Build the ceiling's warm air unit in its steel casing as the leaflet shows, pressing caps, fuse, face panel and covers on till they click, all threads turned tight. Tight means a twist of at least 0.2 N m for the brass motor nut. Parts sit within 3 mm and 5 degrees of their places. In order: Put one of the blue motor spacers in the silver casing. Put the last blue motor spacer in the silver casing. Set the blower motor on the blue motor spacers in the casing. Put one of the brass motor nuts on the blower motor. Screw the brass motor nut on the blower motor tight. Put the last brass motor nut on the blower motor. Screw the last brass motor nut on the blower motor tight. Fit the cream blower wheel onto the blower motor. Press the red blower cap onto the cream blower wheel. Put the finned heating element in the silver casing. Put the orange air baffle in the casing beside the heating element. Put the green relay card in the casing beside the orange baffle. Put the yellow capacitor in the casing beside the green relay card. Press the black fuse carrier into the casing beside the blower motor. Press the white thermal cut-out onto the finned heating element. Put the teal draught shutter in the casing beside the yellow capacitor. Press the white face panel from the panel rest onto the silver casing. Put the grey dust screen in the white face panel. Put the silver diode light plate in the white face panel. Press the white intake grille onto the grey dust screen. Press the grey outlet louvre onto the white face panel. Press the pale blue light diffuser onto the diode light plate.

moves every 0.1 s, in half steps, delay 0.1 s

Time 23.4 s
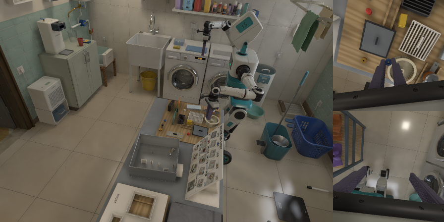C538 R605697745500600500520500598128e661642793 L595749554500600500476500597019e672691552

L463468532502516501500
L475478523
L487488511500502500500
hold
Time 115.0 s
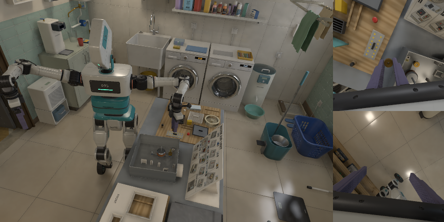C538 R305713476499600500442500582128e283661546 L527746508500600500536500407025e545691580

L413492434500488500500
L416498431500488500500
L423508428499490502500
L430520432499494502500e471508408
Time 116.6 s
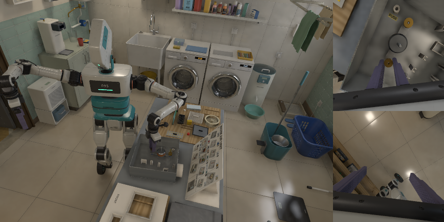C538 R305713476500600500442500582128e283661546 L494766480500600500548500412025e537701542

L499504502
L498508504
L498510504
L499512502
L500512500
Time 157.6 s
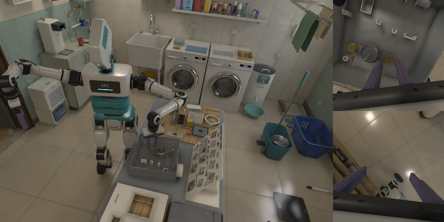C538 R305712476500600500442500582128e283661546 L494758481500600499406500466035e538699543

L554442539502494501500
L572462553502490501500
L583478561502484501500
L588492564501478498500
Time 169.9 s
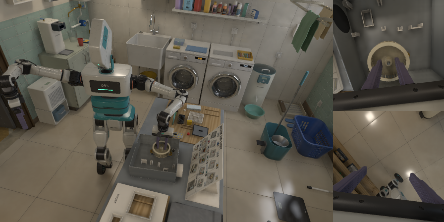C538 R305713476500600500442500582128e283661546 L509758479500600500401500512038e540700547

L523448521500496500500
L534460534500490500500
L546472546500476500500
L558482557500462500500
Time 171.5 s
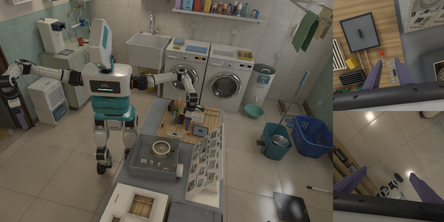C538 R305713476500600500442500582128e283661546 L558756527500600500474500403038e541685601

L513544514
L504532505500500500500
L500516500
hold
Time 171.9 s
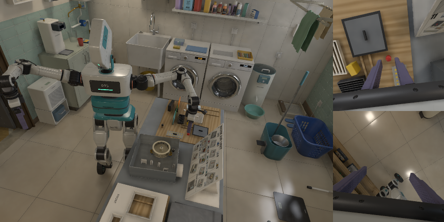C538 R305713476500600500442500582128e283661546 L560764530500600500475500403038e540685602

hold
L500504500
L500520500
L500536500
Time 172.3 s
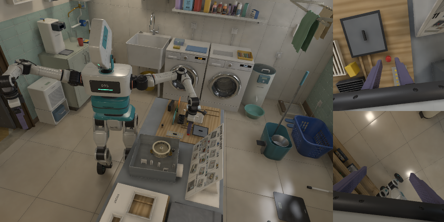C538 R305713476500600500442500582128e283661546 L560766530500600500475500403038e540685601

L500538500501500498500
L500534500
L500520500500500500500
hold
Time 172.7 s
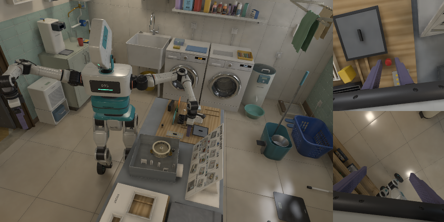C538 R305713476500600500442500582128e283661546 L560774530500600500475501403038e541685599

hold
L500500500500500500462
hold
hold
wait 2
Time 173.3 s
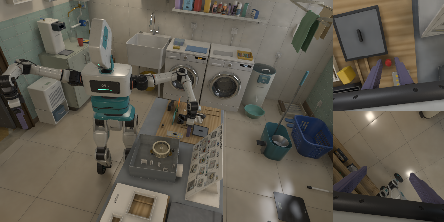C538 R305713476500600500442500582128e283661546 L560774530500600500475500403028e541685599

hold
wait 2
L500496500
L500482500
L500464500
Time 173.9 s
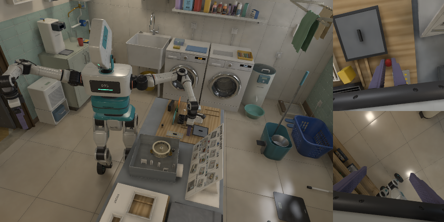C538 R305713476500600500442500582128e283661546 L560773530500600500475500403019e541685599

L500440500e496502512
L498422499e496502512
L491422491e499500502
L482432482500502500500e504502488
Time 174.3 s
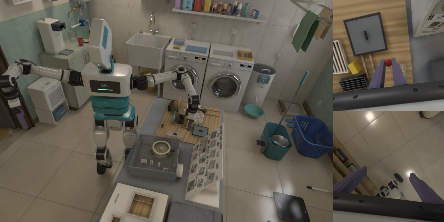C538 R305713476500600500442500582128e283661546 L560759530500600500475500403019e540685602

L469446468502510501500
L455458456501520503500
L442470443499536502500
L432480431500552500500
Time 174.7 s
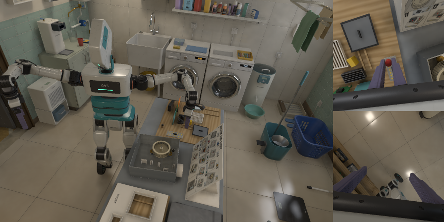C538 R305713476500600500442500582128e283661546 L550747520500600500460500409019e543686595

L429492429500566500500
L431498430500574500500
L433500434499578502500
L433502434499578502500
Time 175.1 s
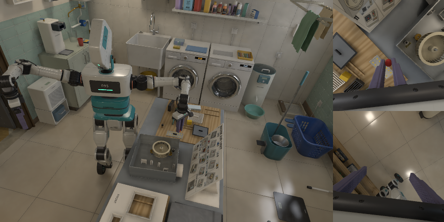C538 R305713476499600500442500582128e283661546 L535746505500600500418500443019e545690578

L434504432499576502500
L431504430498574499500
L429504429498564499500e487516412
L431506430499552502500
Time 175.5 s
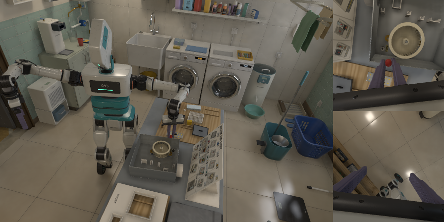C538 R305713476499600500442500582128e283661546 L521747491500600500401500489019e544695564

L441510440499534502500
L452516454498518499500
L472522472498508499500
L489526490
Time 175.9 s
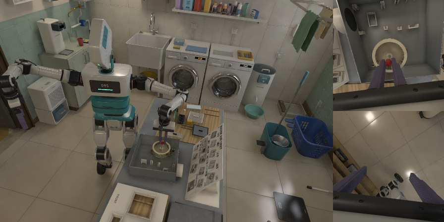C538 R305713476500600500442500582128e283661546 L509749479500600500401500512019e540698547

L499516497
L500504500
L500500500
hold
hold
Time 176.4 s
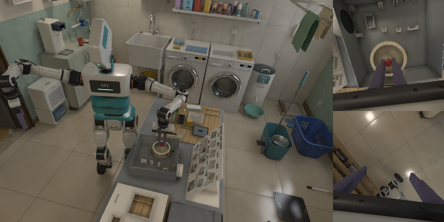C538 R305713476500600500442500582128e283661546 L509752479500600500401500512019e539699546

L502504501
L502508501
L500512500
L500512500
L499512502
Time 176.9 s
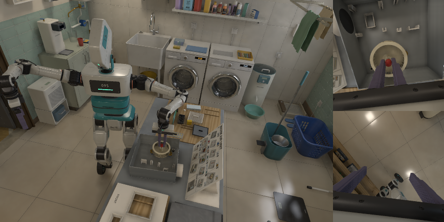C538 R305713476500600500442500582128e283661546 L509754479500600500401500512019e539699546

L499512502
L500512500
L502512501
L500510500
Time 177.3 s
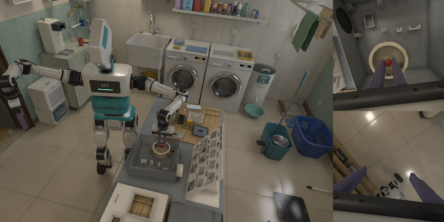C538 R305713476500600500442500582128e283661546 L509756479500600500401500512019e539700547

L500510500
L500514500
L500520500
L501522503
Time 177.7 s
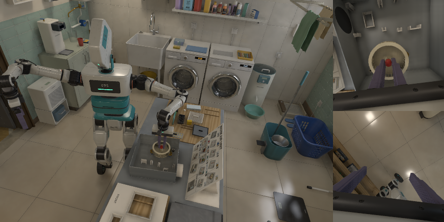C538 R305713476500600500442500582128e283661546 L509757479500600500401500512019e539700547

L501502498500500500500
L500502500502500501500
hold
hold
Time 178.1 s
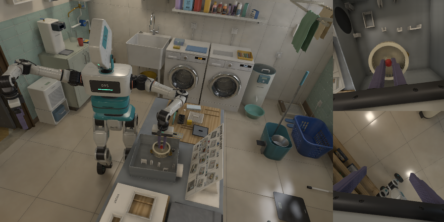C538 R305713476500600500442500582128e283661546 L509757479500600500401500512019e539700547

hold
hold
L500502500500500500525
hold
L501502503502500501500
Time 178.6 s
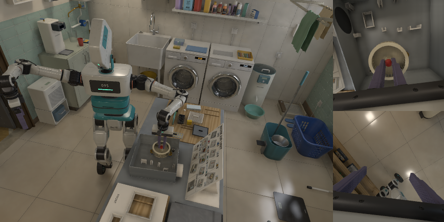C538 R305713476500600500442500582128e283661546 L509758479500600500401500512029e539700547

hold
hold
L500488500
L501472498
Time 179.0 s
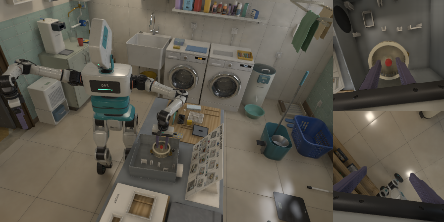C538 R305713476500600500442500582128e283661546 L509758479500600501401500512044e539700547

L504458502
L508454506500498500500
L517460516502494501500
L526468523500486500500
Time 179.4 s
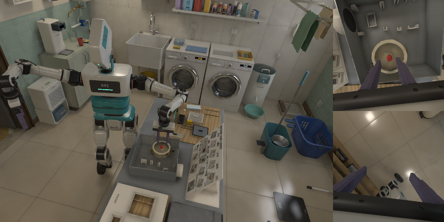C538 R305713476500600500442500582128e283661546 L510749480500600500401500511044e540698547

L534480529500474500500
L540490536500462500500
L546498542502448501500
L550504547503434499500
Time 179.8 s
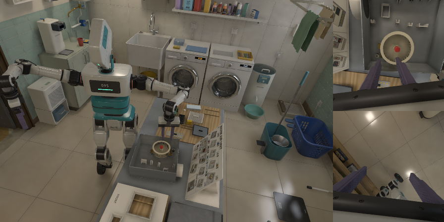C538 R305713476500600500442500582128e283661546 L518745487499600500401499488044e542696554

L554508548501436498500
L553508546500446500500
L545508539500462500500
L533506528501480498500
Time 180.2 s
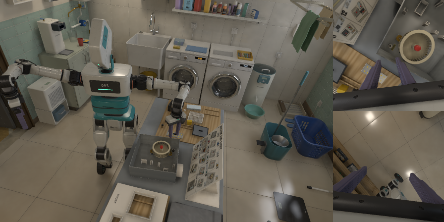C538 R305713476500600500442500582128e283661546 L531747498499600500417500444044e545692571

L518504516
L508502506500498500500
hold
hold
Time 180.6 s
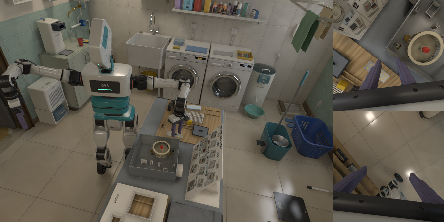C538 R305713476500600500442500582128e283661546 L533747500500600500419500441044e545691573

hold
B503500495
B511500482
L496500498 B523499465
R497504496 B533499451
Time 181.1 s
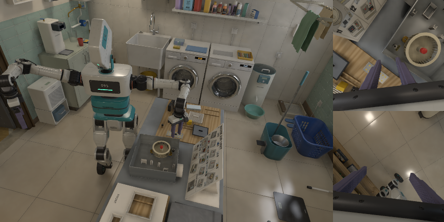C538 R303712477499600500444500583128e282661547 L532747496500600500418500443044e545691568

R496504498 L497500494 B539498441
L499500497 B541498436
L500500500500502500500 B541497436
L500500500 B538498441
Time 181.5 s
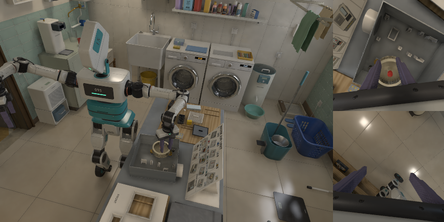C538 R283713480499600500459500591128e275661553 L512747460500600501409500458044e538692529

B531498452
B521499467
L503498504 B510500484
R503496499 L504498505 B507500499
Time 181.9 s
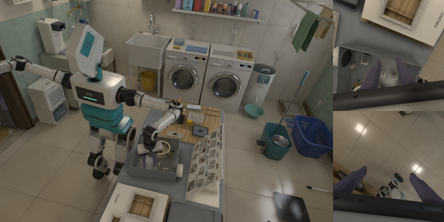C538 R267713486500600500473500596128e270661559 L490747431500600501404500472044e526692496

R503498499 B517500511
L501502498500498500500 B534501520
B547501525
R499502493 L500504496 B552501527
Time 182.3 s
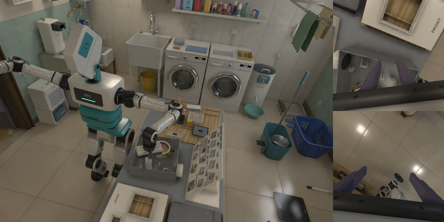C538 R267712476499600499471501596128e268661549 L491747427500600500405500469044e526691492

B550501526
R502498501 B543501522
B529501515
R500500504 L499498502 B513500507
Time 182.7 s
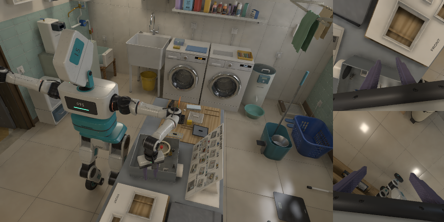C538 R267713444500600500463500593128e262661517 L495747413500600501408500462044e524691481

B501500506
B498500512
L500500500 B498500522
R501500494 B500500531
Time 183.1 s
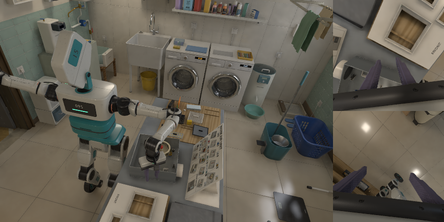C538 R269712437500600500460500592128e262661508 L498747415500600501409500458044e525691485

L502502501 B501500540
B501500548
R503500499 B500500556
B500500563
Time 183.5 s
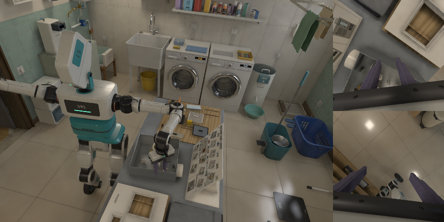C538 R280712423500600500450500587128e265661495 L510747427500600501414500449044e528691498

B500500568
L502500501 B500500572
B500500576
R500500500 B500500578
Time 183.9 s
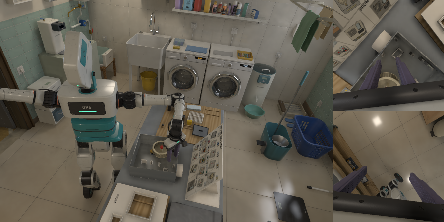C538 R307712400500600500431500573128e278661463 L530747457500600501428500430044e531691535

B500500579
B500500580
B500500579
B500500576
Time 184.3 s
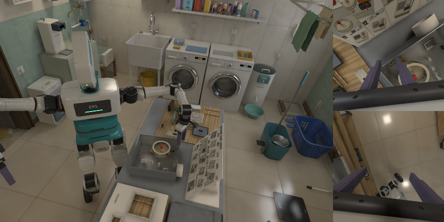C538 R336713384500600500417500556128e291661443 L541747488499600500445500417044e527691560

B500500572
B500500568
B500500563
B500500556
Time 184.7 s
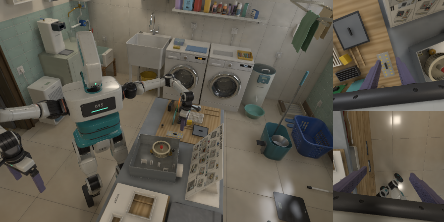C538 R369712375499600500407500537128e312661422 L546747522499600500465500406044e516691589

B500500549
L498500499 B500500541
R498500499 L499500497 B500500532
B500500522
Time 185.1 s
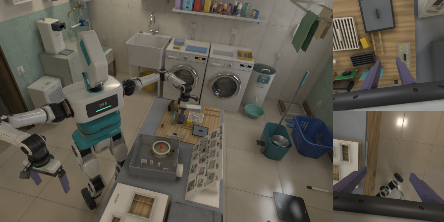C538 R392712374499600500402500522128e329661411 L545747546499600500480500402044e504691608

B500500513
R496500500 L499498497
hold
hold
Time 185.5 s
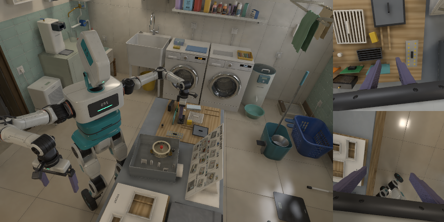C538 R399712374500600500401500517128e334661408 L544747552499600500484500401044e501691612

hold
R502500501
hold
hold
L495500518500498500500
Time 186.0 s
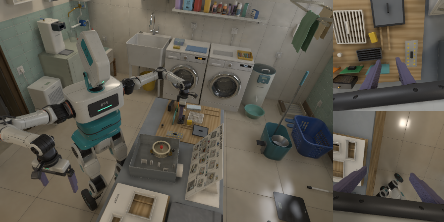C538 R399712374500600500402500517128e334661408 L544747552499600500484500401044e501691612

L489500537498492499500
L483500563498476499500
L479500579500458500500
L476500589502442501500
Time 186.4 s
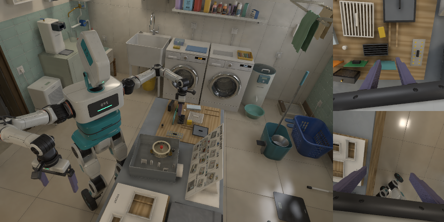C538 R399712374500600500402500517128e334661408 L540747564500600500502500400044e491687621

L476500589502428501500
L476500585500422500500e430482538
L478502581500422500500
L477502583500422500500
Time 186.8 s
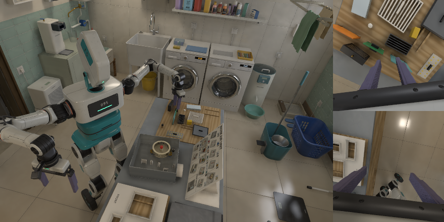C538 R399712374500600500402500517128e334661408 L535747583500600500556500417044e476682629

L478504585502424501500
L476506589502432501500
L477512587500444500500e441490514
L480518573500464500500e454498510
